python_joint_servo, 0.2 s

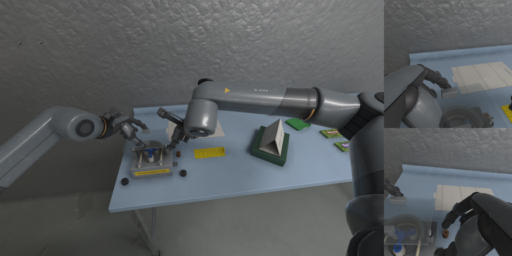R joints 76 69 -66 118 -118 69 -72, 535 -58 1017, 11 45 -88, 90 -43 -11, 20, tips 17 21 124, 26 71 125, 6 44 75, -13 40 67. L joints 44 54 -32 99 -110 58 -128, 592 53 1016, -6 -58 -81, -100 3 5, 51, tips 17 -2 124, 28 -94 125, 6 -45 64, -14 -43 56. Torso joints 639. Base. Head -14 39. Camera 133 -21 1405, 75 -19 -63, -25 -97 0
right.servo_j([1.329, 1.208, -1.153, 2.056, -2.068, 1.200, -1.262])
right.gripper.move(0.020)
right.move_thumb(0.017, 0.021, 0.124)
right.move_index(0.026, 0.071, 0.125)
right.move_middle(0.006, 0.044, 0.075)
right.move_ring(-0.013, 0.040, 0.067)
left.servo_j([0.769, 0.951, -0.567, 1.732, -1.912, 1.017, -2.234])
left.gripper.move(0.051)
left.move_thumb(0.017, -0.002, 0.124)
left.move_index(0.028, -0.094, 0.125)
left.move_middle(0.006, -0.045, 0.064)
left.move_ring(-0.014, -0.043, 0.056)
torso.move(0.639)
base.move(0.000, 0.000, 0.000)
head.move(-0.248, 0.682)

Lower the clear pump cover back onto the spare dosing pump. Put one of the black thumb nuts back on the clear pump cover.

right.servo_j([1.236, 1.377, -1.130, 2.101, -1.966, 0.962, -1.487])
right.move_middle(0.006, 0.044, 0.074)
right.move_ring(-0.013, 0.040, 0.066)
left.servo_j([0.752, 0.958, -0.576, 1.781, -1.935, 1.014, -2.192])
left.gripper.move(0.036)
left.move_thumb(0.019, -0.018, 0.124)
left.move_index(0.026, -0.079, 0.126)
left.move_ring(-0.013, -0.042, 0.056)
head.move(-0.247, 0.682)
